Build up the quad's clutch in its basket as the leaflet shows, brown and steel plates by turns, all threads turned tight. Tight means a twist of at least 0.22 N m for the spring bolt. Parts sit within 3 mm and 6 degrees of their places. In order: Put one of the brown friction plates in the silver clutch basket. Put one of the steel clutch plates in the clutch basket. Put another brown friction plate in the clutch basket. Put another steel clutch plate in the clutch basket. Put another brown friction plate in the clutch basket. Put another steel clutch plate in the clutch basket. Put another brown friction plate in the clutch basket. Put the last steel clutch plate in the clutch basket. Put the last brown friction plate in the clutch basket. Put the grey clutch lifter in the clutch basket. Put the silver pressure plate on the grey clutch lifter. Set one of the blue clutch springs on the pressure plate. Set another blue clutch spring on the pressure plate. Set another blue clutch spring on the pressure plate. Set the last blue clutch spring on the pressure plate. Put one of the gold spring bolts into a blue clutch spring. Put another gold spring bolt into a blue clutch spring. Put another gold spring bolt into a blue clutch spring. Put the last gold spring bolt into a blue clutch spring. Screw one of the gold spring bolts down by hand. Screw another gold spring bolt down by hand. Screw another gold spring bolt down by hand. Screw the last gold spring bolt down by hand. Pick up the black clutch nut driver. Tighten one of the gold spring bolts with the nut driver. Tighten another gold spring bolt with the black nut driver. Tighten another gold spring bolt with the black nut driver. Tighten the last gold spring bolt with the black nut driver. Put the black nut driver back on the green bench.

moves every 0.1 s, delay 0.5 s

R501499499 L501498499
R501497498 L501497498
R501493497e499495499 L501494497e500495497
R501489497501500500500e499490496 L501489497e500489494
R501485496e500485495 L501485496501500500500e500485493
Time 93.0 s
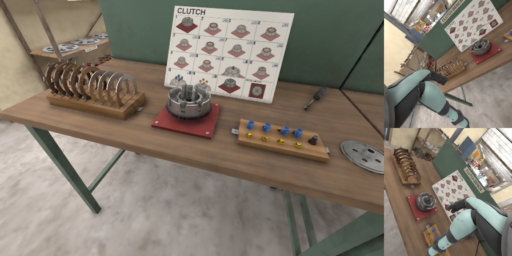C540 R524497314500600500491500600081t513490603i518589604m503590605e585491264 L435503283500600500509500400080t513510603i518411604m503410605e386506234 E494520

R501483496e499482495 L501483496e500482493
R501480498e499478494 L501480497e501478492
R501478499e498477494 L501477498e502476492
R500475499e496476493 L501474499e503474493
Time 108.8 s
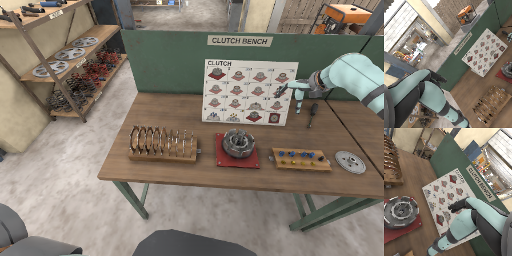C548 R588599369500600500461500592081t513490603i518589604m503590605e617563277 L462510346500600500481500402061t513510603i513411604m505463564e401504292 E511547

R500541516 L484557507505520503500t500488500i500513500
R499535513 L484558507505521503500t500487500i500512500
R500521507 L484557506505521504500t500487500i500512500
R501507501 L485558505505521504500t500490500i500511500
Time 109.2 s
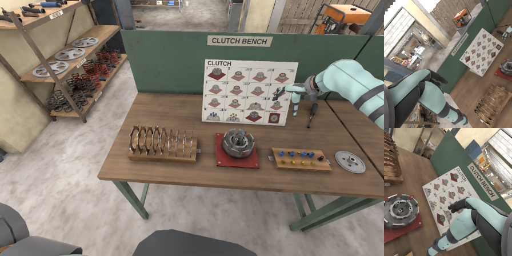C548 R588606372500600500461500592081t513490603i518589604m503590605e615565279 L460518347498600502472502404048t513502604i513420605m505463562e397508292 E511547

L486558505505521504500t500492500i500505500
L486558506505521504500t500497500i500504500
L485558507505521503500t500497500
L485558507505521503500t500496499i500506499
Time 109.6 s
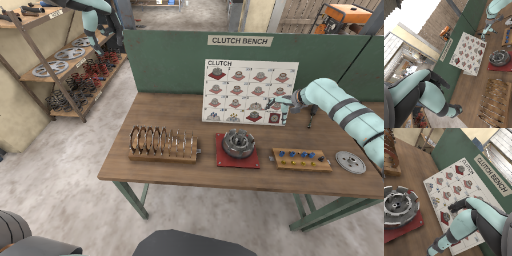C548 R588623378500600499461500592081t513490603i518589604m503590605e606573284 L453544350495599511444506418025t513487605i513436605m505463562e386521286 E511547

L485559507505521504500t499500500i499500500
L485558507505521504500t500499500e500516509
L485558507505521504500e501521512
L485557507506521505500i500499500
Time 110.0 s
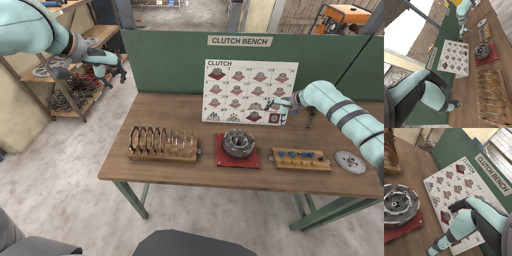C548 R588624379500600500461500592081t513490603i518589604m503590605e605574285 L446571354494598520420507440012t513479605i513444605m505463562e379529281 E511547

L485557506506521505500
L486555506506520504500
L489548507505516503500
L493541508503511503500
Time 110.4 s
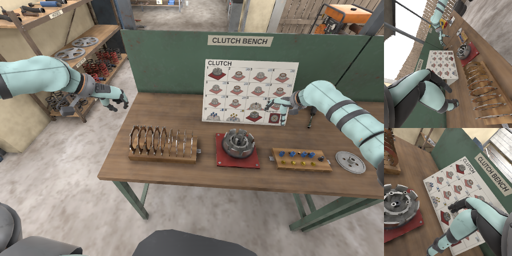C548 R589624378500600500461500592081t513490603i518589604m503590605e605574285 L440598358497596529405506469010t513477604i513445605m505463562e378536282 E511547

L497533508502506502500
L500525508e510519511
L501515506e508511509
L501506502
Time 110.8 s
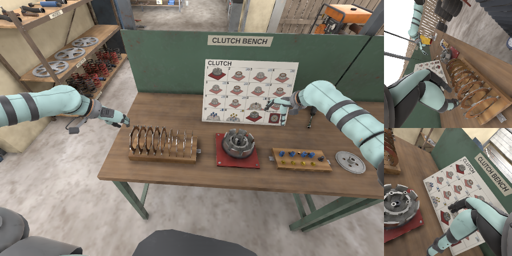C548 R588624378500600500461500592081t513490603i518589604m503590605e605574285 L433623362502593536400502499010t513477605i513445605m505463562e379551288 E511547

L500500500
L500499500
hold
L501498499
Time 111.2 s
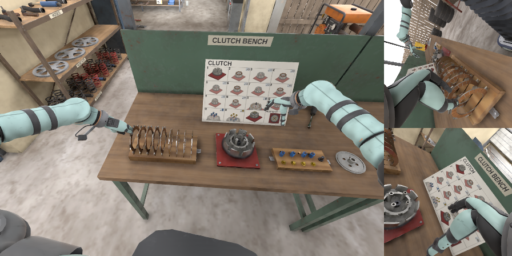C548 R589624378500600500461500592081t513490603i518589604m503590605e605574285 L432638366503593538400501507010t513476605i513445605m505463562e383563292 E511547

hold
hold
hold
hold
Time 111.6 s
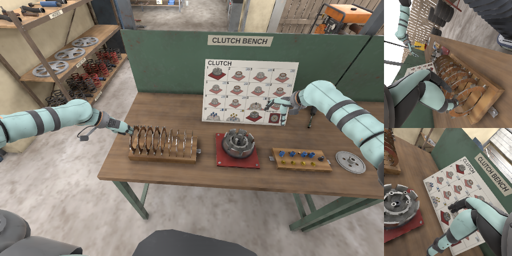C548 R588623378500600500461500592081t513490603i518589604m503590605e605574285 L432639367503592538400500507010t513476605i513445605m505463562e384565293 E511547

L501497498
L501497497
L501497498
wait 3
L501503501
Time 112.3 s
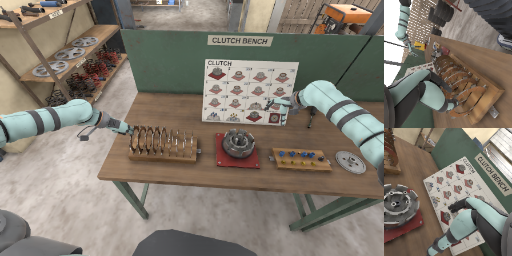C548 R588624378500600500461500592081t513490603i518589604m503590605e605574285 L432639367503592538400500507010t513476605i513445605m505463562e384565293 E511547

L502508504
L503509505
R501499499 L502507504
L501506503
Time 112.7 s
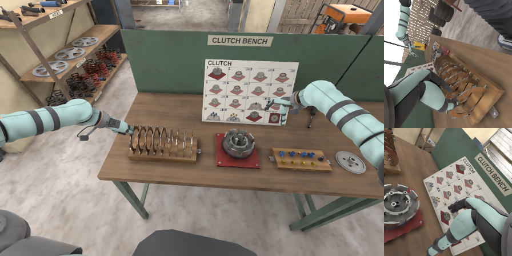C548 R589624378500600500461500592081t513490603i518589604m503590605e605574285 L432639366503592538400500507010t513476605i513445605m505463562e384564293 E511547

L500506502
L501503500
Lt500497500i500502500
Lt500495500i500504500
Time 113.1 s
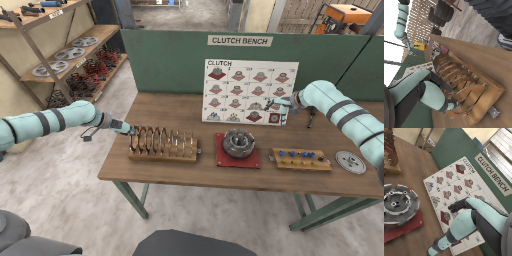C548 R589624378500600500461500592081t513490603i518589604m503590605e605574285 L433642369503592538400500507010t513476605i513445605m505463562e386567295 E511547

Li500504500
Lt500495500i501505500
Lt500495500i501505500
Li501505500
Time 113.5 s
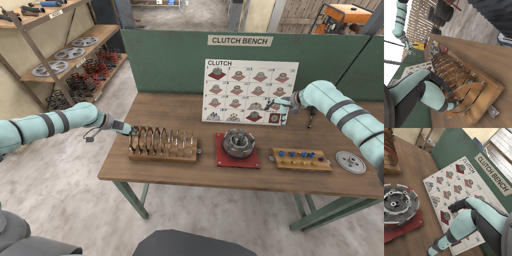C548 R589624378500600500461500592081t513490603i518589604m503590605e605574285 L433645370503592538400500507010t513476605i513445605m505463562e387570296 E511547

Lt499495500i500505500
Lt499495500i500505500
L500497499499501500500t500495500i501505500
L501492502494501501500t501497498i501504498
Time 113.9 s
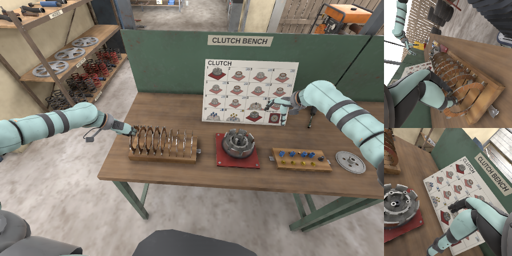C548 R589624378500600500461500592081t513490603i518589604m503590605e605574285 L433645370503592538400500507002t513471605i513450605m505463562e387570296 E511547

L502486507489500501500t501493497i501508497m500500498
L502482510486500501500t501489495i501510495m500500497
L501479510484500501500t501487495i501507496
L502475509484500502500m500500497e523499521
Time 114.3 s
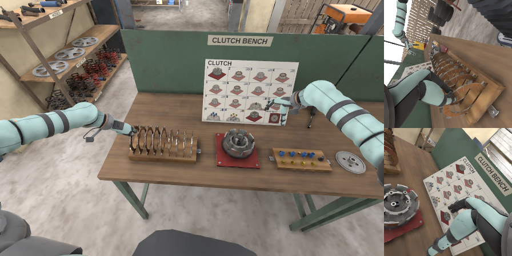C548 R589624378500600500461500592081t513490603i518589604m503590605e605574285 L433645370503593538400500507000t512467605i513454606m505463562e387570296 E511547

L502471507485500502500t501489496m500500497e523500519
L501463504489500501500i502509496e515495513
L501456502494500501500e507493508
L501451500497500501500t502491497i502510496m500500497e501491502
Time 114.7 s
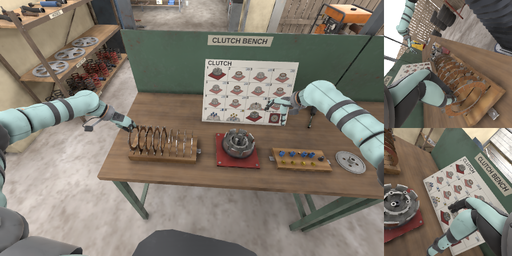C548 R589624378500600500461500592081t513490603i518589604m503590605e605574285 L433639373502598521400500508000t513467605i514457605m505463560e392568302 E511547

L503450498499501501500
L508460497501504503500
L513472497501508505500m500500498
L520484496501511507500
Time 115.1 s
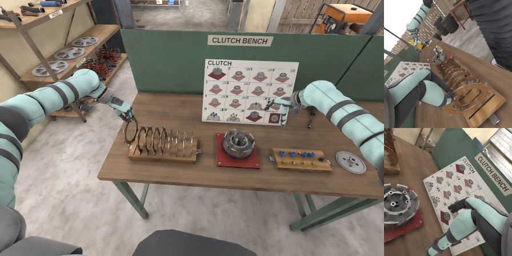C548 R589624378500600500461500592081t513490603i518589604m503590605e605574284 L433625375500600502400500508000t512465604i514455605m505463557e399566309 E511547

L526494496502514508500
L529499495503516509500
L532500494503518511500
L536501492505520512500
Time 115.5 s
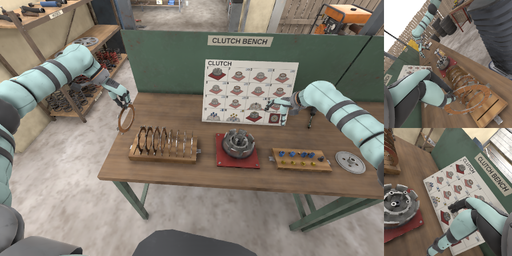C548 R589624378500600500461500592081t513490603i518589604m503590605e605575285 L435607375496600501401496512000t513466604i515455605m505463555e399560309 E511547

L539503491507522513500
L542504491509524513500
L543505491510525513500
R500498498 L543507491511525512500
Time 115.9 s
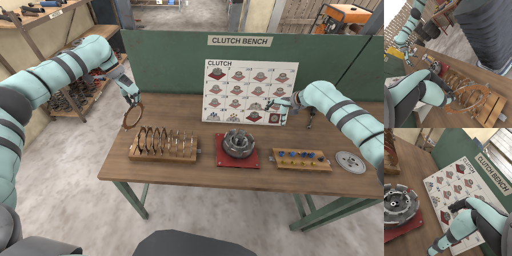C548 R589624378500600500461500592081t513490603i518589604m503590605e605574285 L446605374484598507407483533000t513466604i515455605m506463553e404558313 E511547

L542507491512525510500
L541509491513525509500
L540510491514525508500
L540511491515525506500
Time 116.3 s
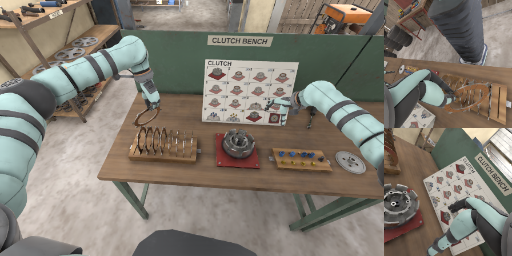C548 R589624378500600500461500592081t513490603i518589604m503590605e605574285 L463607372470592526430460559000t513466604i515455605m506463553e415557319 E511547

L539512491516525504500
L539513491516525503500t503491497m500499499
L539515491516525502500
L538516492517525500500
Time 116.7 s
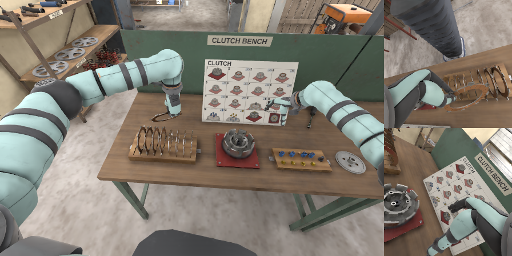C548 R588624378500600500461500592081t513490603i518589604m503590605e605574284 L482611369472579554464439570000t513466604i515455605m506463553e426560323 E511547

L537517492517525498500
L537518493516526496500
L537519494516526495500
L535520494515524494500
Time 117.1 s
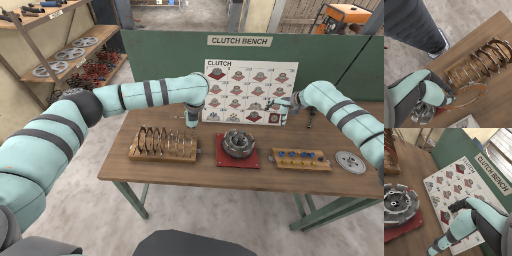C548 R588624378500600500461500592081t513490603i518589604m503590605e604574285 L501617367493562579494421561000t513466604i515455605m505463553e436566324 E511547

L532520495513522493500
L528518496512520493500
L525516497510518493500
L522515497508516493500
